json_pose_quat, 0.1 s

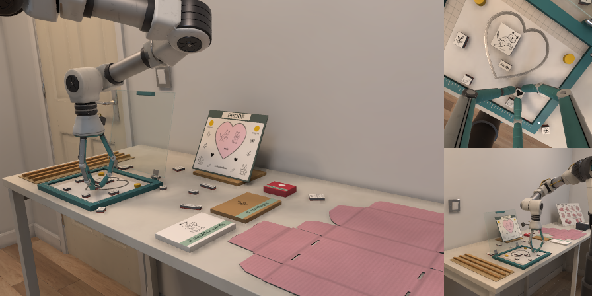R 274 -282 37, 0 0 -100, -73 -69 0, 15, tips 0 -12 199, 13 7 199, -13 7 199. Base. Camera -866 -535 394, 97 -10 -23, -11 -99 -4
{"arm": {"position": [0.274, -0.282, 0.037], "rotation": [0.000, -0.919, 0.395, -0.001], "gripper": 0.015, "thumb": [0.000, -0.012, 0.199], "index": [0.013, 0.007, 0.199], "middle": [-0.013, 0.007, 0.199]}, "base": [0.000, 0.000, 0.000]}

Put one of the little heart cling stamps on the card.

{"arm": {"position": [0.274, -0.283, 0.025], "rotation": [0.001, -0.921, 0.390, -0.003], "gripper": 0.000, "thumb": [0.000, -0.008, 0.198], "index": [0.006, 0.003, 0.197], "middle": [-0.005, 0.003, 0.197]}}
